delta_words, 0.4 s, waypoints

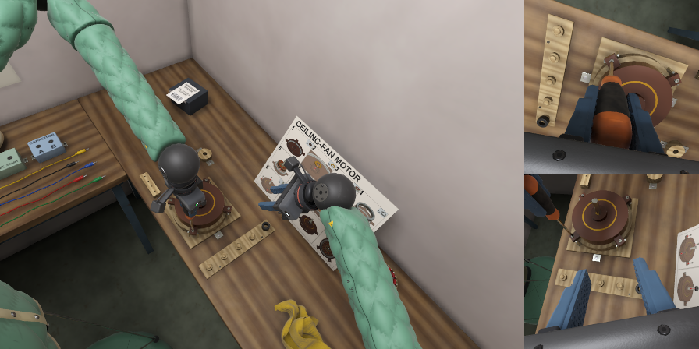R 93 699 406, -55 76 36, 53 -1 85, 46. L -123 776 405, 0 100 0, -68 0 73, 29. Base. Camera 1801, 9 82 56, 99 -10 0

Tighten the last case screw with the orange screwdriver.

R right 0 tipaway 0 L left 1 down 2 cw 50 close 10 B500500500
